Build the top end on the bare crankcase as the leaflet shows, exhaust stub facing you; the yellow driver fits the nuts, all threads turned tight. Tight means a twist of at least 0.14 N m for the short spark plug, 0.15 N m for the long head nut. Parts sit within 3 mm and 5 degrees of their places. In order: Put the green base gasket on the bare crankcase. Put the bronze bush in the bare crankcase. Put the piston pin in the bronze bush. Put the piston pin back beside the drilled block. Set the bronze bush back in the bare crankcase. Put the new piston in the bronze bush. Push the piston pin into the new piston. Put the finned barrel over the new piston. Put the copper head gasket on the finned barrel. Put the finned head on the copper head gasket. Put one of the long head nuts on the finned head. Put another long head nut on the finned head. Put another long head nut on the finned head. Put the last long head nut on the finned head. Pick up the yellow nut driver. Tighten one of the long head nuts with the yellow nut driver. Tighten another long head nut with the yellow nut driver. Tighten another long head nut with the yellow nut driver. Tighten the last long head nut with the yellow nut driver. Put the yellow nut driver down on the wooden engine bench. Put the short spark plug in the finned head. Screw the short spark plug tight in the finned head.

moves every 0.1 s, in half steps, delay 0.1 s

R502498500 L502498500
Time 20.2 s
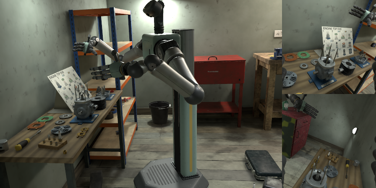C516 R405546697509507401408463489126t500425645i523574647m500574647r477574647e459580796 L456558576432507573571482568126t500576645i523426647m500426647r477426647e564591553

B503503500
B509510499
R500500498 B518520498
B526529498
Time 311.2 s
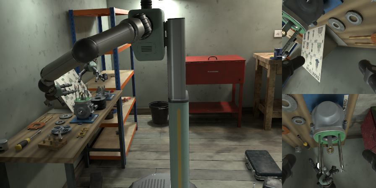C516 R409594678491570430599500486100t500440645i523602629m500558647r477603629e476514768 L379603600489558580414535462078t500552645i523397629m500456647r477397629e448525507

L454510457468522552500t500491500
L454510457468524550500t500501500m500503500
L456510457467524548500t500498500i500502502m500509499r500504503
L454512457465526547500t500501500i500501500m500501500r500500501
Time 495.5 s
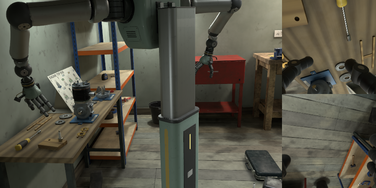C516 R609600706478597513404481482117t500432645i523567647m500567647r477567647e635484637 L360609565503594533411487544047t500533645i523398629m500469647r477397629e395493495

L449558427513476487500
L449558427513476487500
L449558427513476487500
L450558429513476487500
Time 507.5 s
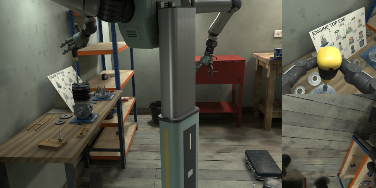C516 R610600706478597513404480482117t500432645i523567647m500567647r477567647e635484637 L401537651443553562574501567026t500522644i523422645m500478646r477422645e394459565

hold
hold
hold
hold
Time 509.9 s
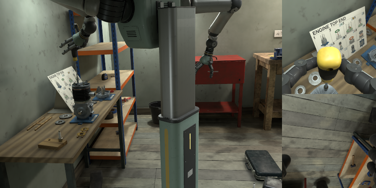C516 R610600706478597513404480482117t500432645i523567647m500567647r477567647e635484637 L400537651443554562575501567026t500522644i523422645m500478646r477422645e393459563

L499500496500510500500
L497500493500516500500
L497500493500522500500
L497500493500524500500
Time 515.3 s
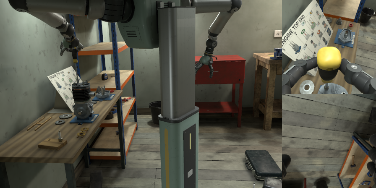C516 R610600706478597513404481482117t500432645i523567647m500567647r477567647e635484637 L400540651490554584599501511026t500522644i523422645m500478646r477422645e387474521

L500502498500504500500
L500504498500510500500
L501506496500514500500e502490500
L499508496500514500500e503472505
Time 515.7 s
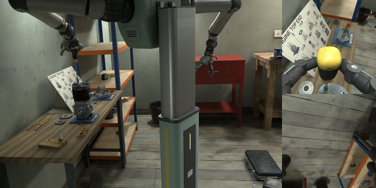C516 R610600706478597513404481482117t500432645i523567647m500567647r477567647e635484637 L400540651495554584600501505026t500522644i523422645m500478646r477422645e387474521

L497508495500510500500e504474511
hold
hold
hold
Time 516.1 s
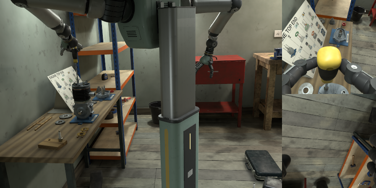C516 R610600706478597513404480482117t500432645i523567647m500567647r477567647e635484637 L400540651498553585600502501026t500522644i523422645m500478646r477422645e387470522

L498498498500500500500
hold
hold
hold
L501500496
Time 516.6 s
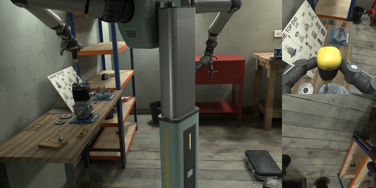C516 R609600706478597513404481482117t500432645i523567647m500567647r477567647e635484637 L400540651498553585600501501026t500522644i523422645m500478646r477422645e387470522

L501498496
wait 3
Lt500479492m500538480
Lt500490497m500519493
Lt500501500m500500501
Lm500499500
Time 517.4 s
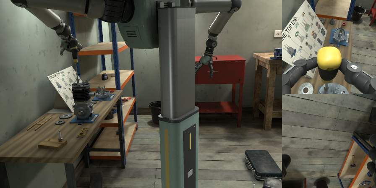C516 R609600706478597513404481482117t500432645i523567647m500567647r477567647e635484637 L400540651498553585600501501027t500523644i523422645m500478646r477422645e387470521

hold
Lt500500499m500500499
Lt500502500i500498499m500499500r500498499
Lt500506500i500494497m500495500r500494497
Lt500511501i500485492m500490500r500486492
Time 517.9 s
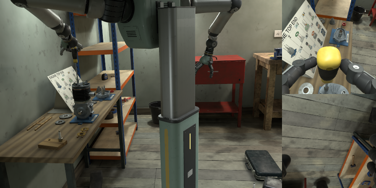C516 R609600706478597513404481482117t500432645i523567647m500567647r477567647e635484637 L400540651498553585600502501033t500526644i523420644m500475647r477420644e387470521

Li500484491m500492500r500486492
Lt500506501i500488492r500487491
Lt500503500i500490492m500499500r500488492
Li500492494r500491493
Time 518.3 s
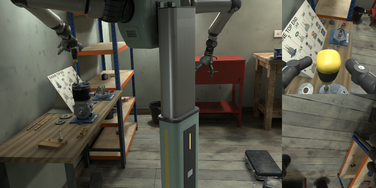C516 R609600706478597513404481482117t500432645i523567647m500567647r477567647e635484637 L400540651498553585600502501049t500534645i523404634m500467647r477404634e387470521

Li500495496r500494495
Li500497498r500497497
hold
Li500499499
L502500498484492498500
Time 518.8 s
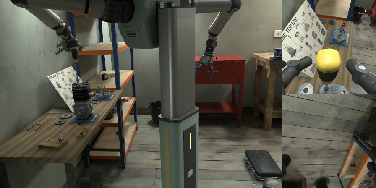C516 R609600706478597513404481482117t500432645i523567647m500567647r477567647e635484637 L400540651498553585600502501050t500535645i523397629m500467647r477398629e387470521

L504504499462482496500
L506500501455462492500i500497497e511430597
L507496504456442488500i500497498
L507492504458432487500
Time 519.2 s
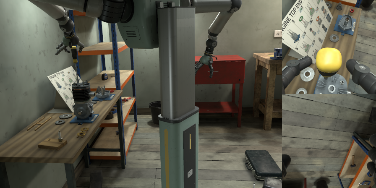C516 R609600706478597513404481482117t500432645i523567647m500567647r477567647e635484637 L400541651486573567598499521050t500535645i523400632m500467647r477398629e390456540

L507492504461420481500
L505494503466408478500
L504496501473398474500i500499499e565472631
L502496498480392471500e562484608
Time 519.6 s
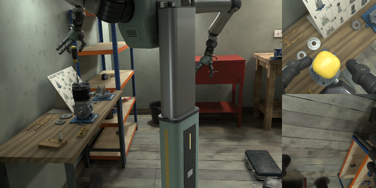C516 R610600706478597513404481482117t500432645i523567647m500567647r477567647e635484637 L400541652469591529567499574050t500535645i523398630m500467647r477398629e401446569

L500496498489388469500e557488586
L500498500496388470500e545494563
L498498498502388472500e526504541
L497498495506388473500e510510521
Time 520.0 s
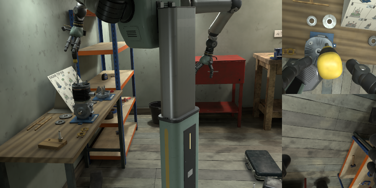C516 R610600706478597513404481482117t500432645i523567647m500567647r477567647e635484637 L400541652480598500488498599050t500535645i523397629m500467647r477398629e410445582

L497498497509390477500e496512507
L497498497510386484500e490514500
L499498496508384492500e487514493
L501500494507386495500e486512489
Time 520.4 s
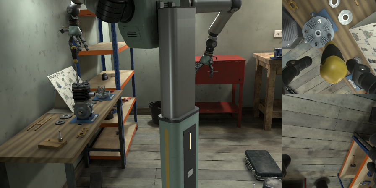C516 R609600706478597513404481482117t500432645i523567647m500567647r477567647e635484637 L400540652497600496417499556050t500535645i523397629m500467647r477398629e408448581

L501498496507386497500
L499498496507386497500e488508489
L499500496504384499500e497496493
L499498496502384498500e500500502
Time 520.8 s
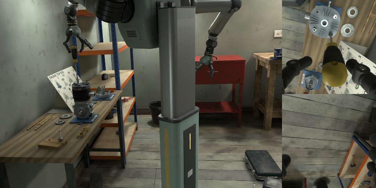C516 R610600706478597513404481482117t500432645i523567647m500567647r477567647e635484637 L400541652500600500404500473050t500535645i523397629m500467647r477398629e405449579

L500498498500386498500e502500502
L500498498500386500500e502502502
L501498496500386500500e502502502
L499500496500384500500e502500502
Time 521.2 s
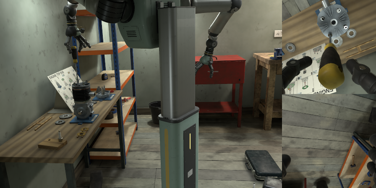C516 R610600706478597513404481482117t500432645i523567647m500567647r477567647e635484637 L400540652500600500458500409050t500535645i523397629m500467647r477398629e405449579

L499498496500386500500e500502502
L501498496500384498500e502500502
L499500496502384498500
L499498496500386500500e492518500
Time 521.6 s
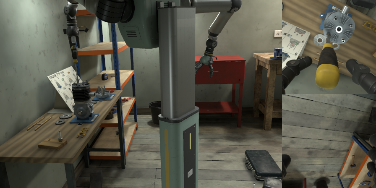C516 R609600706478597513404481482117t500432645i523567647m500567647r477567647e635484637 L400541652500600500543500410050t500535645i523397629m500467647r477398629e404450579

L499498494500402500500e501504504
L501498496500426500500e505496505
L503498497500458500500
L502498498500484500500
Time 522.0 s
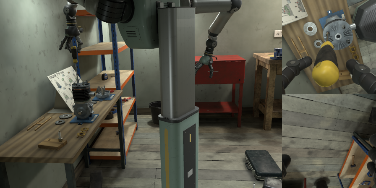C516 R609600706478597513404481482117t500432645i523567647m500567647r477567647e635484637 L400541651500600500589500455050t500535645i523397629m500467647r477398629e404451579

hold
L499500496
hold
hold
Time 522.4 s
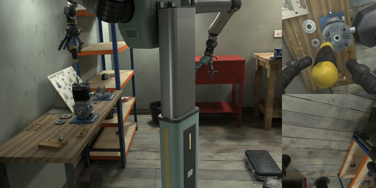C516 R610600706478597513404481482117t500432645i523567647m500567647r477567647e635484637 L400541652500600500591500458050t500535645i523397629m500467647r477398629e404451579

hold
L499498494
hold
hold
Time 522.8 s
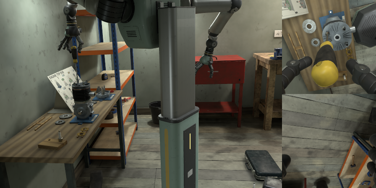C516 R609600706478597513404481482117t500432645i523567647m500567647r477567647e635484637 L400541651500600500590500457050t500535645i523397629m500467647r477398629e404451579

Lt500499500m500501500
L498496498t500496500m500505500
Lt500495500
L501498496502502500500t500495500m500505500
L501500496502506500500t500495500m500506500
L499498496500510500500t500495500m500506500
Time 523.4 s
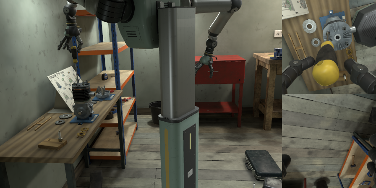C516 R610600706478597513404481482117t500432645i523567647m500567647r477567647e635484637 L400540651500600500590500456041t500531645i523397629m500472647r477398629e404451578

L499498496500520500500t500495500m500506500
L501498496500536500500t500495500m500506500
L503498497500566500500t500495500m500506500e511484505
L502498498500592500500t500497499m500506498
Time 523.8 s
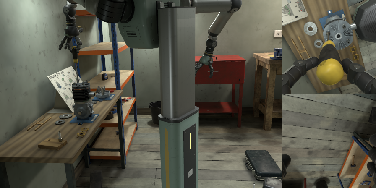C516 R609600706478597513404481482117t500432645i523567647m500567647r477567647e635484637 L399540651500600500578500438031t500526645i523397629m500477647r477398629e405449578

L501500496500604500500t500489496i500505504m500518493r500502502
L501500496500608500500t500481493i500506505m500529487r500504504e520474504
L499498496502610502500t500479492i500506505m500531485r500506505
L500498498502608502500t500479492i500506505m500532485r500506505
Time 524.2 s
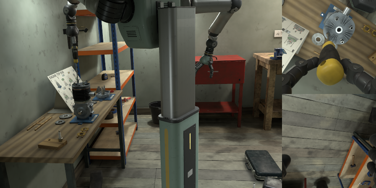C516 R609600706478597513404481482117t500432645i523567647m500567647r477567647e635484637 L399541651500600500511500401027t500525645i523402633m500479646r477400631e408444579

L501498496500606500500i500506505r500506505e511488505
L499498496500608500500i500507505r500507505e505498505
L498498498500608500500i500507504r500507505e501502504
L500498498500608500500i500506504r500507504e501502504
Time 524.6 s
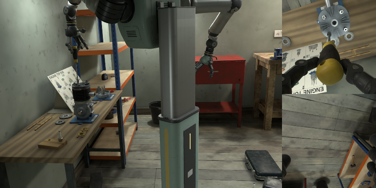C516 R610600706478597513404481482117t500432645i523567647m500567647r477567647e635484637 L399541651500600500435500424027t500524644i523409638m500479646r477408637e409442579

L501498496500608502500i500507504r500507504e502502502
L501498496500606502500i500507504r500507504e502500502
L501498496500606500500i500504502r500507504e502500502
L501498496500608500500i500503501r500507503e500502502
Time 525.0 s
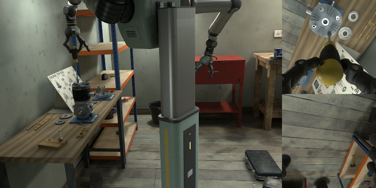C516 R610600706478597513404481482117t500432645i523567647m500567647r477567647e635484637 L399541651500600500400500494027t500524644i523417643m500479646r477416642e410442579

L501498496500608500500i500503501
L500498498500608500500e503500503
L501498496500608500500i500503501r500501501e498506502
L501498496500608500500
